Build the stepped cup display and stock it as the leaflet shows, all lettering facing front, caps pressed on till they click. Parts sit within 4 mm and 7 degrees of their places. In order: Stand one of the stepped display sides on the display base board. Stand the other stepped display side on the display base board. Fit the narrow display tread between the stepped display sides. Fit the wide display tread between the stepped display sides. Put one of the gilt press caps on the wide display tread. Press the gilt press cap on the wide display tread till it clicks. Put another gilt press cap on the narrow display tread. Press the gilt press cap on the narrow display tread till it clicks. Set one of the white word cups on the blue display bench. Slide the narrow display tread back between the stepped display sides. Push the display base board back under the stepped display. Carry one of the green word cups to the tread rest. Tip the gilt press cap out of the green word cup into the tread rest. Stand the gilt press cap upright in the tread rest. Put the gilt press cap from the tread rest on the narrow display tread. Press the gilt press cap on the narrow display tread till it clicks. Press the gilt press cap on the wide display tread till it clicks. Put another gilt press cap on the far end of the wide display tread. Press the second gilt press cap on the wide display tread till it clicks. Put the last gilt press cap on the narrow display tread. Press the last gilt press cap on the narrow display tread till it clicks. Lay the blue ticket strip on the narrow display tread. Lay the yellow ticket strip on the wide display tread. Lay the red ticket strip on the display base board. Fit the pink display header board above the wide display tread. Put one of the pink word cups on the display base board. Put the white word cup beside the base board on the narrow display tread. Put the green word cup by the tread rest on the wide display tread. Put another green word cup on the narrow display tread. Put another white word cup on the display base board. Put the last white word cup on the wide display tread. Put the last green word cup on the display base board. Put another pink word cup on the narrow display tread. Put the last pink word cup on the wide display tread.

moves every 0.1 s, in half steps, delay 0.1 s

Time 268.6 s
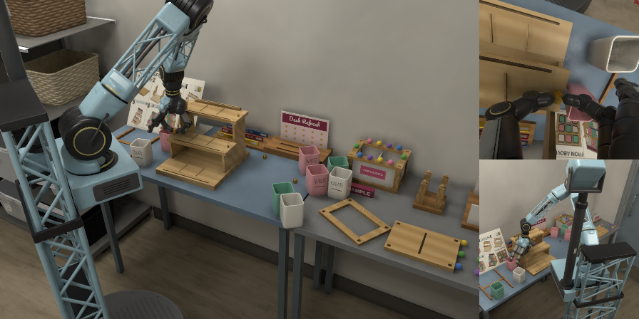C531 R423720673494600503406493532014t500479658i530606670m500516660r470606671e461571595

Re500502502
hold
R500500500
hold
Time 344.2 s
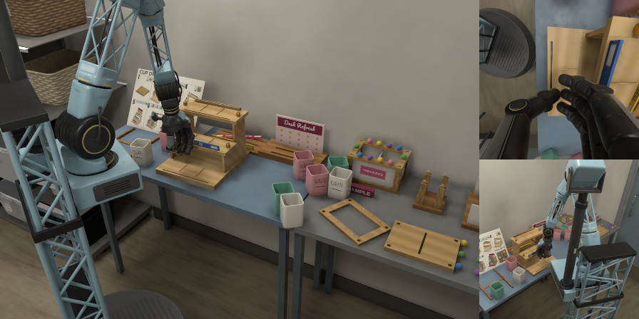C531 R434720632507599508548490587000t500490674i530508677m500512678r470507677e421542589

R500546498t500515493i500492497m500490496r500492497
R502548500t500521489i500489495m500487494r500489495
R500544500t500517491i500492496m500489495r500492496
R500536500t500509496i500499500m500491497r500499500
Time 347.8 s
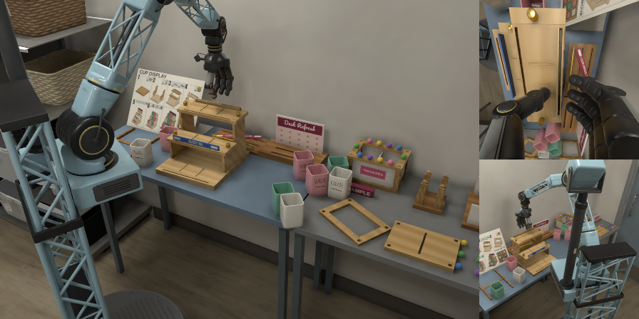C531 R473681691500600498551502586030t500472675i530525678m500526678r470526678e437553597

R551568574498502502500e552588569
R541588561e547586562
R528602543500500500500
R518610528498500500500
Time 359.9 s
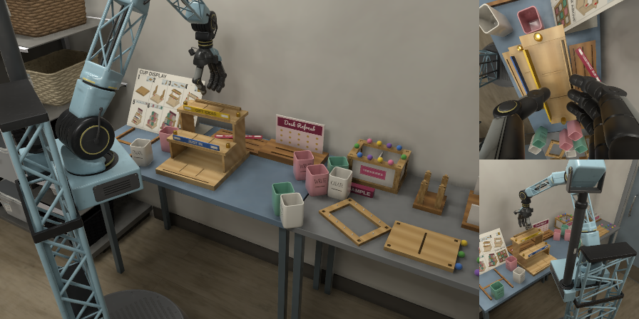C531 R462674684500600500571500570044t500466678i530537682m500533681r470537682e429546592

Rt500443498i500577484m500549499r500577483
Rt500457495i500556481m500542494r500556480
Ri500528485r500529485
Rt500487496i500516489m500512497r500514490
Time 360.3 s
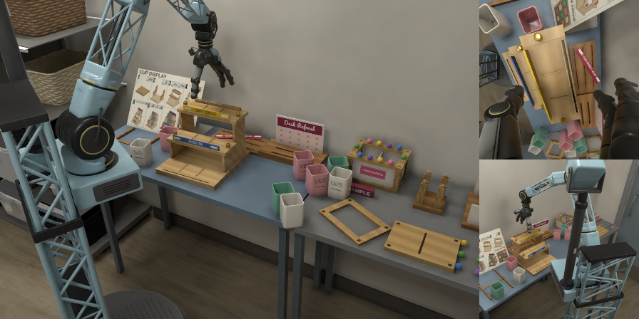C531 R462674684500600500571500570150t500413678i530613667m500587679r470613666e429546592

Rt500493497i500512490r500510493
R500500500500502500500t500498499m500499500r500509493
R505500505500508500500t500503499m500495500
R510502511500518500500t500507500m500492500
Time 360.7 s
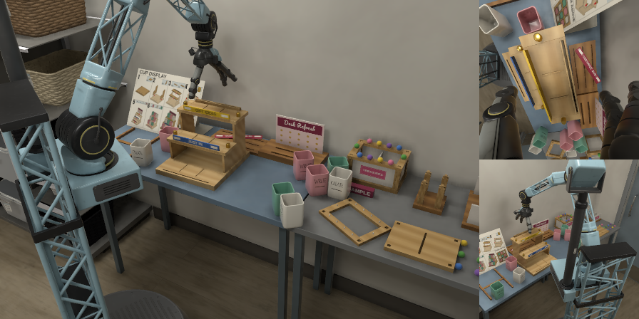C531 R463674685500600500573500569152t500409676i530624657m500588678r470623659e429546592

R512504516500526500500t500510499m500490499
R515506520500532500500t500510499m500490499
R517506522500534500500t500509500m500490500
R517506522500534500500t500508500m500490500
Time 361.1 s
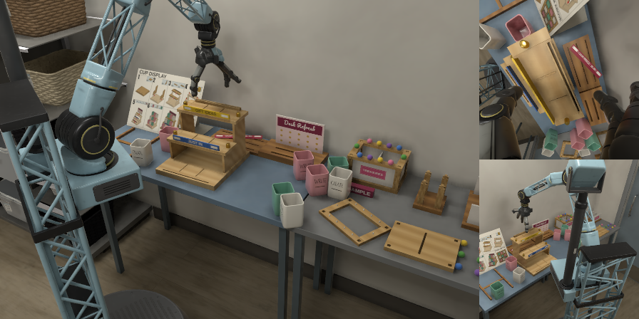C531 R466675689499600500586501551131t500421676i530625657m500575678r470621660e429548596

R515504522500532498500t500507500m500489500
R517504522500532498500t500506499m500488500
R515504522502534500500t500507499m500489500
R517506522502534500500t500507499m500489500
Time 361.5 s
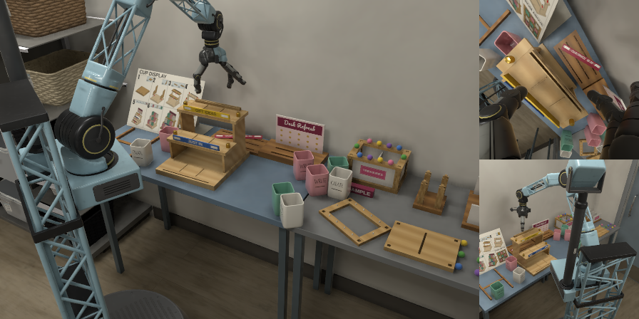C531 R469676693500600500595500532112t500428676i530625657m500563678r470621660e429551600

R517506522500534500500t500508500m500489500
R517506522500534498500t500509500m500488500
R517506522500534498500t500509500m500488495
R515508520500534500500t500510500m500488490
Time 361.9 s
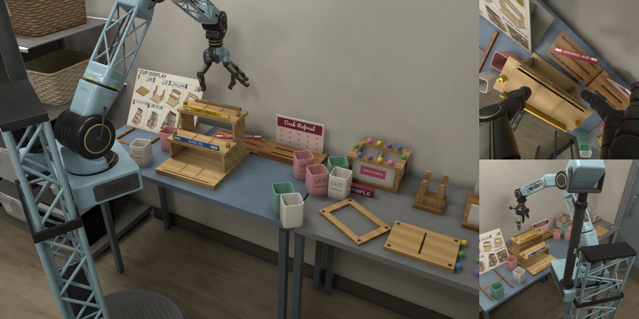C531 R472677698500600500600500507090t500436676i530625657m500550678r470621660e429554605

R515510520500536500500t500510500m500489486e507516519
R515514520502536500500t500509500m500490487
R513524518502532500500t500509499m500490492
R513534518500526500500t500510494m500496496
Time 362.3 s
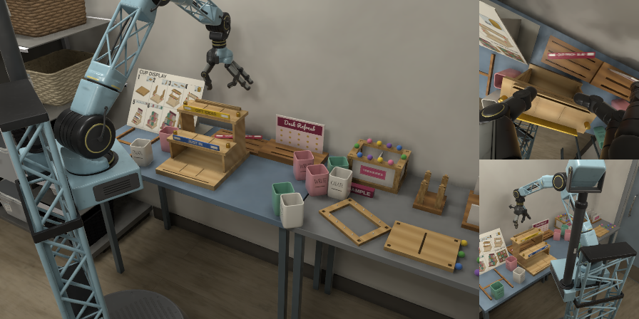C531 R475679702499600500598501480064t500447676i530625657m500534662r470621660e430557610

R510548515500518498500t500511489m500498499
R504562512500510498500t500511485m500497500
R501568508502508500500t500510487m500497500
R501570506502508500500t500510492
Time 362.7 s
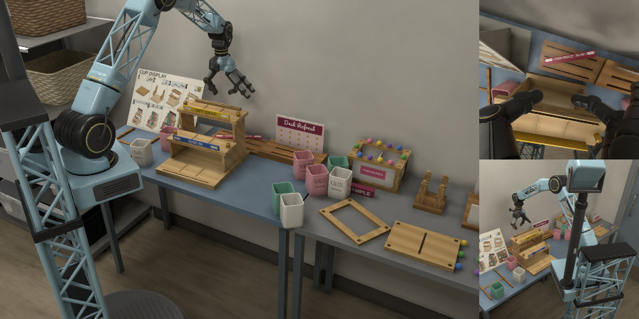C531 R477690705500600499595500469045t500461664i530625657m500530660r470621660e432563616

R501570504500508500500t500504500i500500501m500497499
R499570504500508500500t500501504i500497503m500490496r500501499
R499568504502514498500t500495502i500500501m500500499r500504497
R503562506502520498500t500499498m500502501
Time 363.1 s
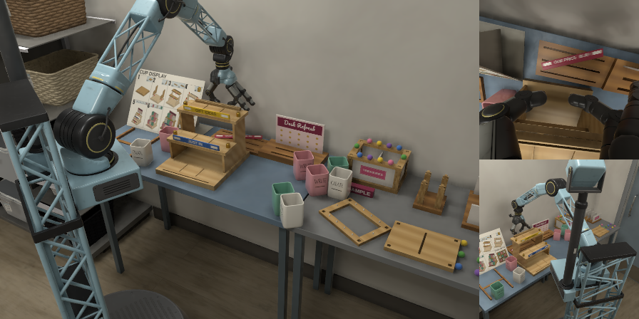C531 R477705706499600500593500462034t500466661i530624658m500524658r470621661e434570622

R503556506500528500500t500501497
R505554507500536500500t500503498
R505552509502538500500
R503548510502538498500t500504500
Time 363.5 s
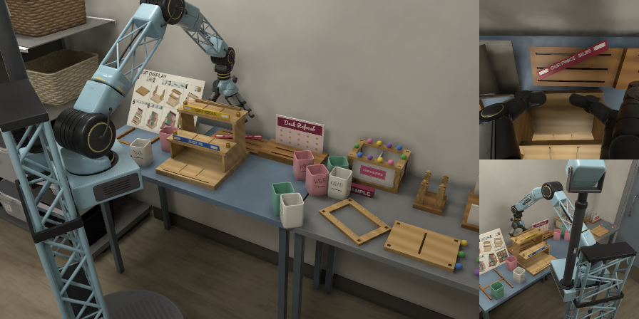C531 R478717708499600500582500443037t500467658i530623659m500527660r470625657e434577628

R507540505500540498500t500503500i500502498
R507532505500540500500e499524518
R509524507502538500500e500520514
R511520505502538500500i500503497e496518515
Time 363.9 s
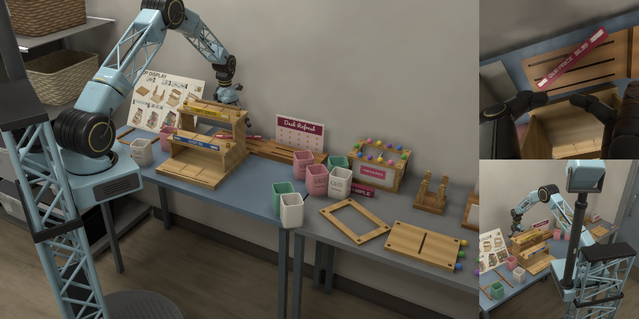C531 R479725710499600500562500422034t500469658i530622659m500527660r470625657e433583633

R509518505500538498500e492516517
R509516505500540498500e492516517
R511516505500540500500e492516515
R510516503500538500500
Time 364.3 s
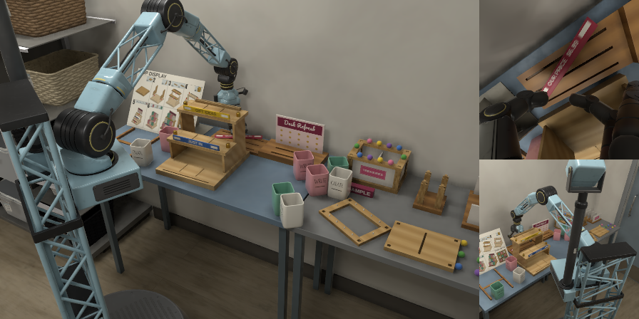C531 R481729711500600500537500407034t500470658i530622659m500527660r470625657e432586637

R514518502498538498500
R518520501496538499500
R526524500494538499500
R534526497490534499500
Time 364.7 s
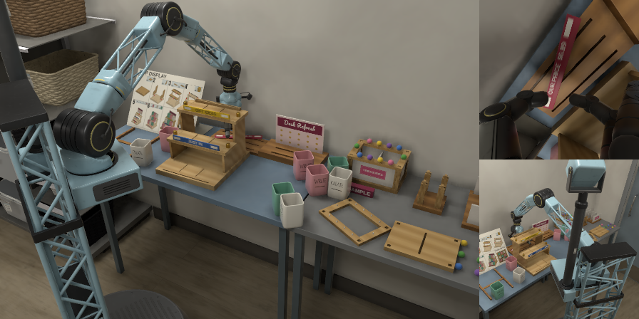C531 R485733711500600498509498400034t500470658i530622659m500527660r470625657e431591641

R528522496492528499500
R520516497494520499500
R510512499
R504510499500502500500
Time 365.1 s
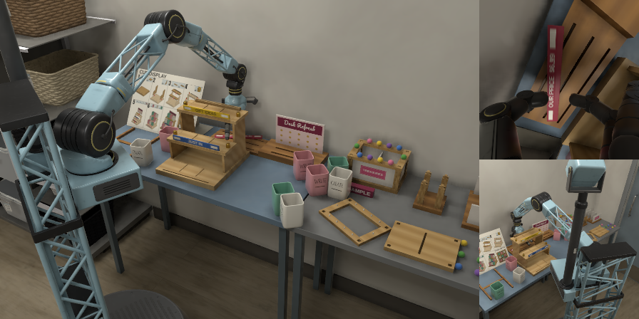C531 R490738711499600492490492401034t500470658i530622659m500527660r470625657e431601645

R500510500
R500506498
hold
R500500500
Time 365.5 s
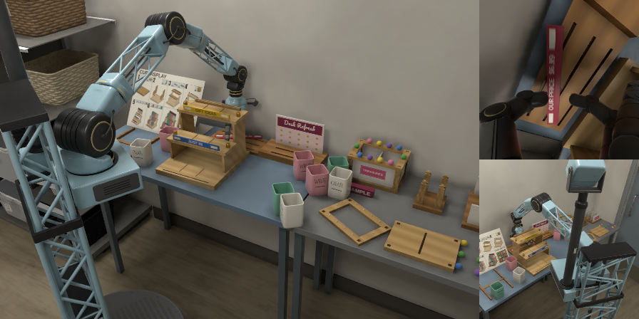C531 R490739711499600492490492401034t500470658i530622659m500527660r470625657e432601645

hold
R500500500
R500502500
R499514504
R499532508
R499540510
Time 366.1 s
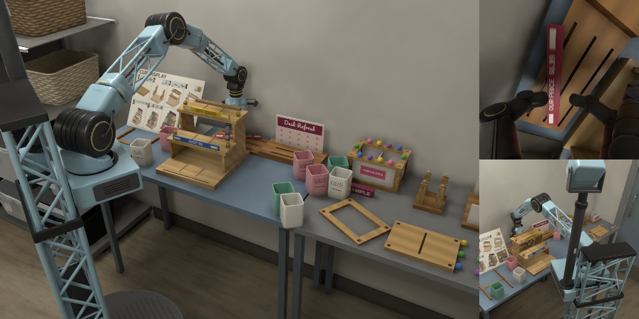C531 R490740711499600492490492401034t500470658i530622659m500527660r470625657e432602646

R499536508
R501524504
R500520500
R500514498
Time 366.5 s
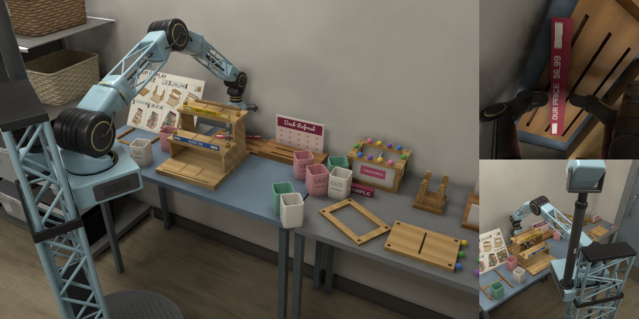C531 R490748713499600492490492401034t500470658i530622659m500527660r470625657e433609648

hold
hold
R499504496500500500500t500499501
R499502496502500500500
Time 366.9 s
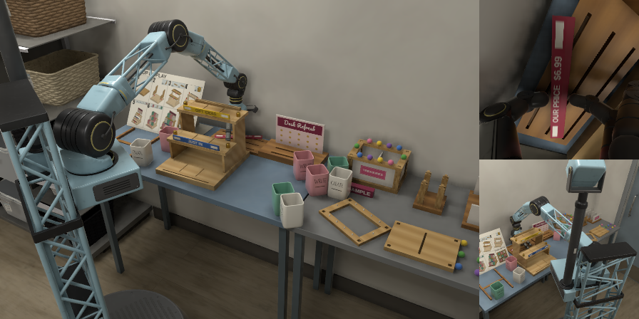C531 R490749713499600493490493401033t500471657i530622659m500527660r470625657e433609648

hold
Rt500499501
Rt500499501
hold
Rt500501501i500502498m500498500
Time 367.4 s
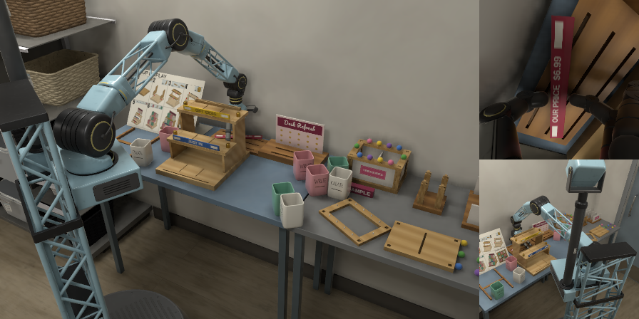C531 R490749713500600494490494401034t500470658i530622659m500527660r470625657e433608647

Rt500505500m500495500
hold
Ri500503497m500495500
Rt500503500m500495500
Rm500495500
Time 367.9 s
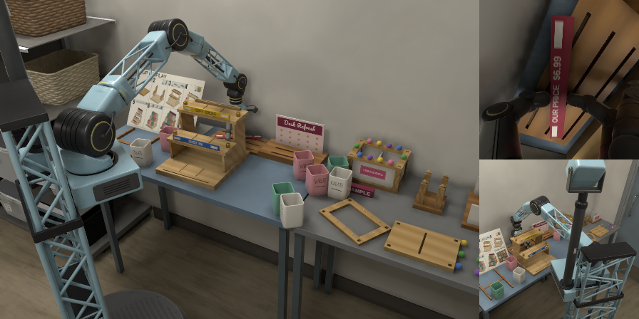C531 R490749713499600494490494401025t500474657i530621660m500523660r470625657e433608647

Rt500503500m500495500
Rt500499500m500498499
Rt500501499i500502499m500496498r500496504
Ri500498502m500495497r500493506
Rt500503499i500495504m500494497r500493506
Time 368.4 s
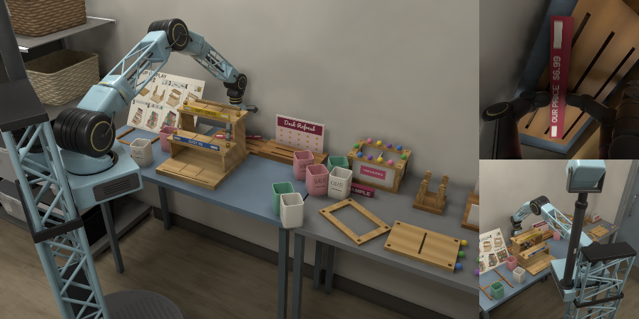C531 R490749713499600494490494401022t500474658i530621660m500520660r470625657e433608647

Ri500493506r500492506
Rr500492506
Ri500495503
hold
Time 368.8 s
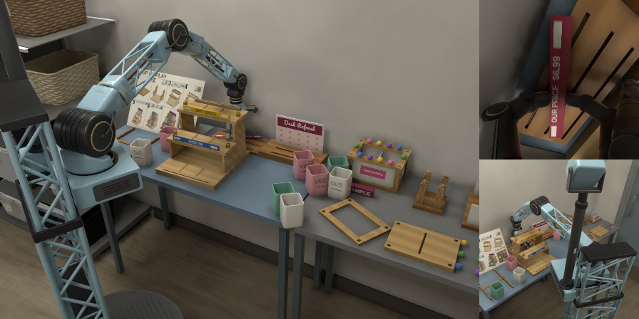C531 R490749712499600493490493401022t500474658i530615665m500520660r470621660e433608648

Ri500498502m500495498r500492506
Ri500494504
hold
R500496502i500497502
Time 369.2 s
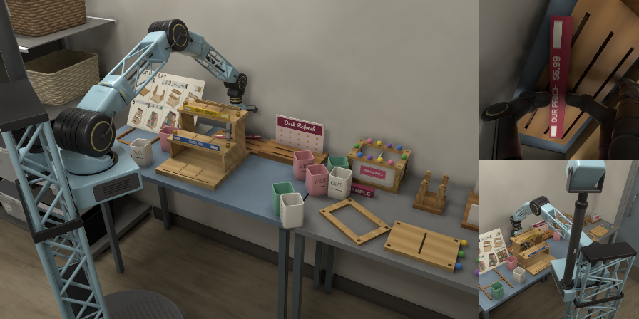C531 R490749712499600493490493401022t500474658i530611668m500520660r470620660e433609648

R500488502i500498501
R500482500t500504498i500498501m500494497r500492506
R500480498i500496502m500493497r500492505
R497478496i500495503r500492505
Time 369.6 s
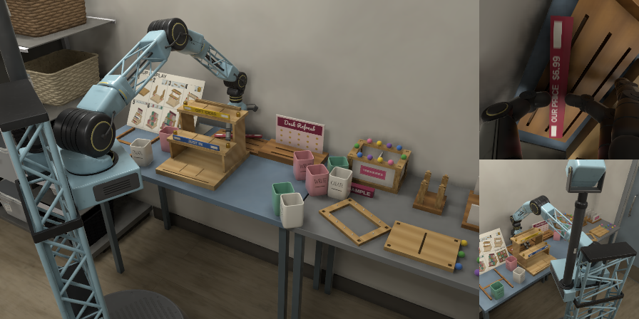C531 R490747713499600493490493401022t500474658i530606671m500520660r470614665e432607647

R497476494i500494503r500492505
R497476494i500494503r500492505
R497480494r500492505
Ri500496502r500491504
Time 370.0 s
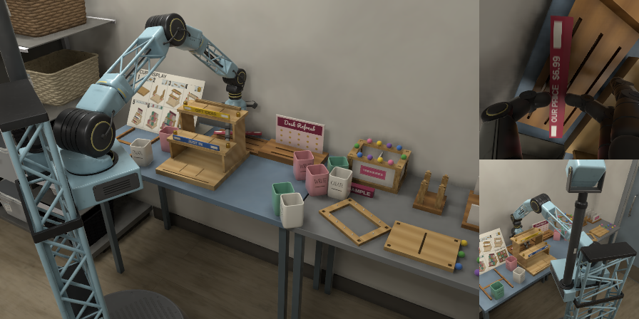C531 R489742712500600494490494401022t500474658i530600674m500520660r470605671e431603646

R500496498i500496502r500492504
hold
hold
R500478498508506499500
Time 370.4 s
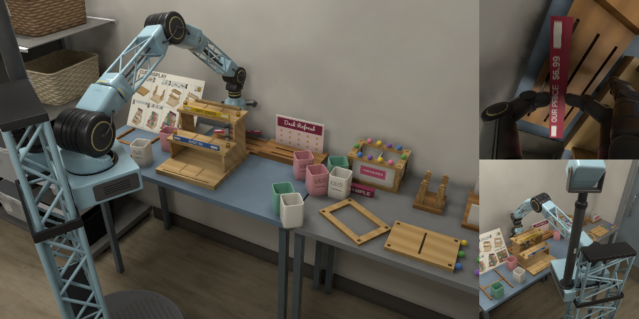C531 R489741711499600494490494401022t500474658i530596676m500520660r470595676e431601645

R502456498514510498500
R501440496518514498500
R501440496520514497500
R502440498520514497500
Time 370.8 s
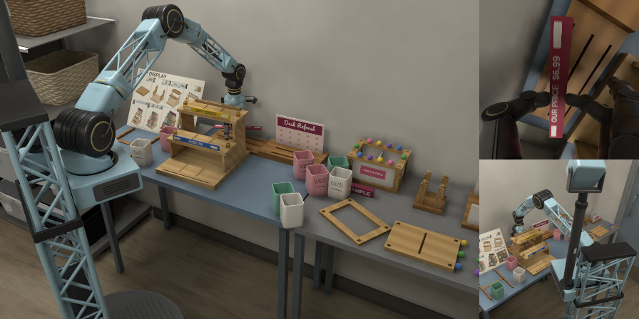C531 R489732711501600504483504402022t500474658i530595676m500520660r470595676e430589639

R502438498520514497500e498436456
R504438501520514495500e498442458
R505440505518512496500
R505442509516510496500
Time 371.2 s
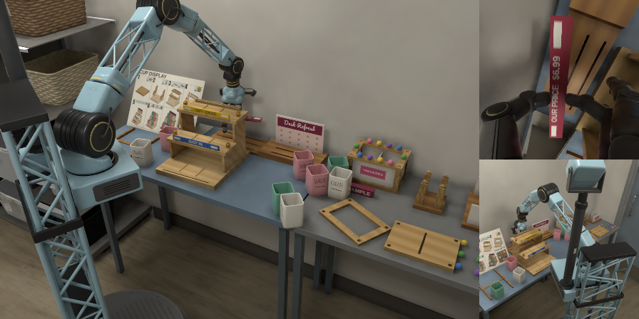C531 R490719711505598518473519406022t500474658i530595676m500520660r470595676e429576631

R508442511516510496500
R508440511515510494500
R505438507514508496500
R503436506510504497500
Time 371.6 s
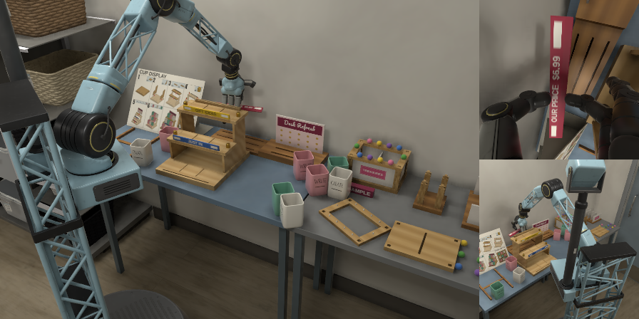C531 R491709714510596527468529410022t500474658i530595676m500520660r470595676e427570626

R505436503
R502436502
R502434502500498500500
R505434493496494501500
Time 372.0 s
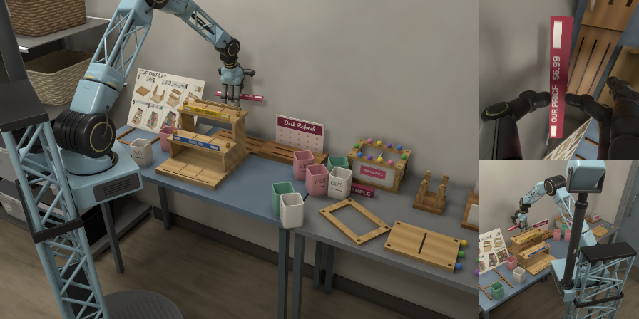C531 R492695715512594531467533412022t500474658i530595676m500520660r470595676e424563621

R508434485490490503500
R513436476487486506500
R519442465483482506500
R522456459484478504500
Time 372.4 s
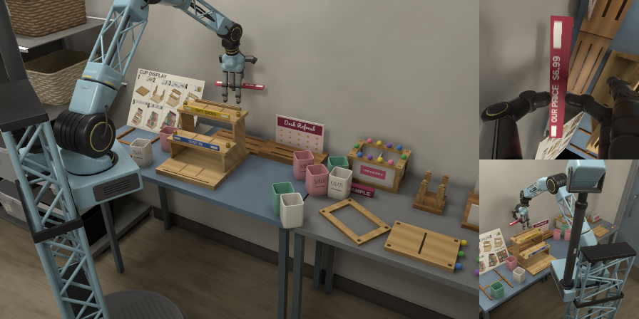C531 R493681712508596527472528408022t500474658i530595676m500520660r470595676e422559617

R524472454488476504500
R528488442488470502500
R537496430490466501500e538494466
R540500422490462501500
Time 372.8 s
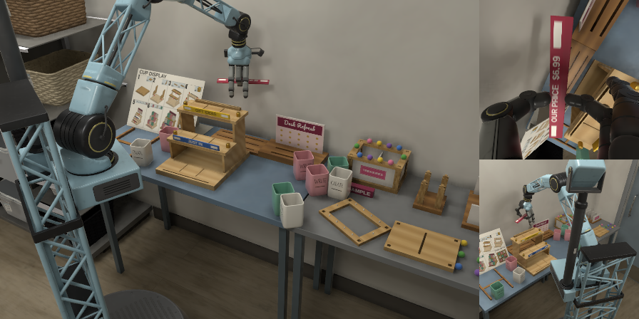C531 R498675702502598518489518402022t500474658i530595676m500520660r470595676e426557613

R543500415490462501500
R543502415490462499500
R541502416490462499500
R542502413490462499500
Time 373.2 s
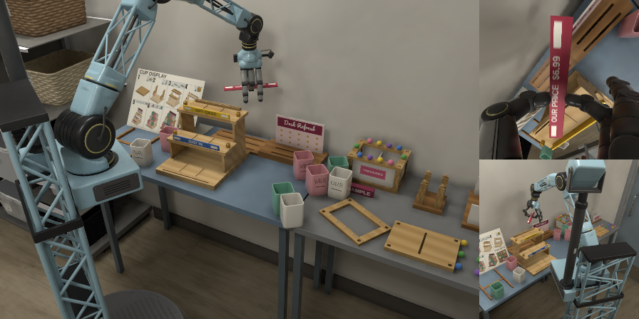C531 R507675685498599512517512402022t500474658i530595676m500520660r470595676e433556605

R542500413492464497500
R541500416492464497500
R539500416492462497500
R539502416491462495500
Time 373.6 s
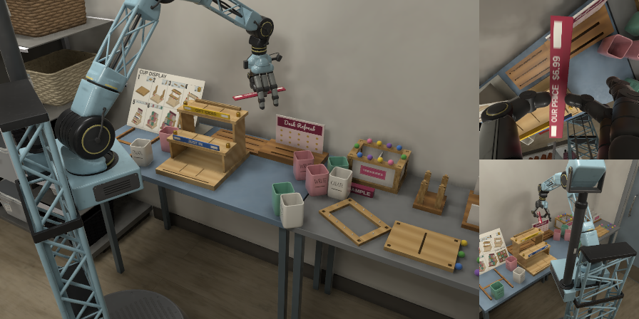C531 R515675666498600505543506410022t500474658i530595676m500520660r470595676e438554598

R539504416491462495500
R533508417491462495500
R531512417491464493500
R524518414495464495500
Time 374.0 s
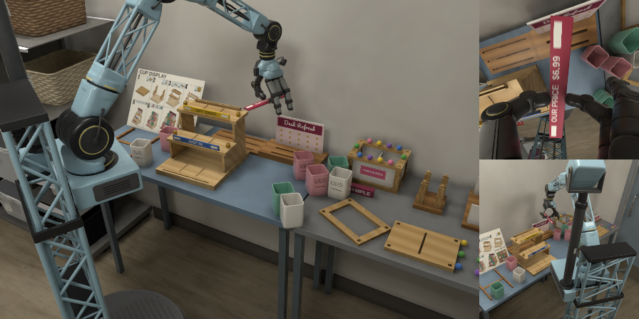C531 R524677647501600499569498428022t500474658i530595676m500520660r470595676e441551589

R522522412497464496500
R519528406498464498500
R517532405500464500500e519490445
R511538404500464500500e522492442
